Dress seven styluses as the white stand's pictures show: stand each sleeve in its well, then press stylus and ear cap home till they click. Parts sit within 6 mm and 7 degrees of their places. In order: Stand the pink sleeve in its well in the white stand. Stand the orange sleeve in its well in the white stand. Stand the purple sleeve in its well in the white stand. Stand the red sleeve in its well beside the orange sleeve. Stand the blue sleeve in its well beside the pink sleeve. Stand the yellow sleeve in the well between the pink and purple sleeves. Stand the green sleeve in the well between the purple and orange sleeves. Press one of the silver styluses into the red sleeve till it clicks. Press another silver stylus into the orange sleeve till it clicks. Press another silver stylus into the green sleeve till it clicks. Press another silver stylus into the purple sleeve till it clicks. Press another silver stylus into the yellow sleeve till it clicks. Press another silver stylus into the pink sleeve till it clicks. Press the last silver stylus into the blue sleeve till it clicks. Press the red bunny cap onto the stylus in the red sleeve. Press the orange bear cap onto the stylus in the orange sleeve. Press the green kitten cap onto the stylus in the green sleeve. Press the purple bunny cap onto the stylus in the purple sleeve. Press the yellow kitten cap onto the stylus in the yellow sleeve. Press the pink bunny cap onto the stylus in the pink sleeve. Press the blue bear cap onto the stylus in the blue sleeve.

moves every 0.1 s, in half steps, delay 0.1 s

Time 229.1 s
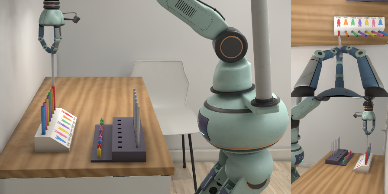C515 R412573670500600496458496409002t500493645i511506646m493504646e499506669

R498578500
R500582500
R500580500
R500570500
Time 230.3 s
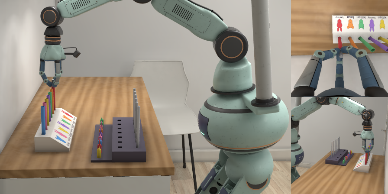C515 R412602670499600496458496409002t500494645i511506645m493504645e495512669

hold
R500508500t500506497i490494495m510495495
R500500500t500500501i499500500m500501500
R500490500t500498500i502501500m499502500
R500480500t500496500i503502500m497503500
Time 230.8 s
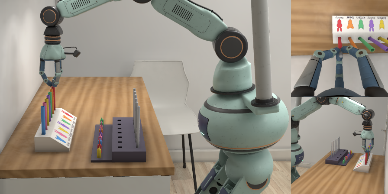C515 R412601670500600496458496409005t500492646i512507646m491504646e495512669

R500466500t500488500i509505500m491506500
R504454499t500485500i511507500m488507500
R525450492t500489501i507504501m491505501
R552454482i501501501
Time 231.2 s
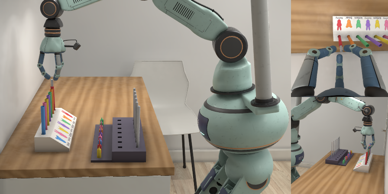C515 R414592669499600496458496409029t500478646i521512646m482511646e498506668

R577470473
R590488467502500500500i498499500
R598496465
R598498467
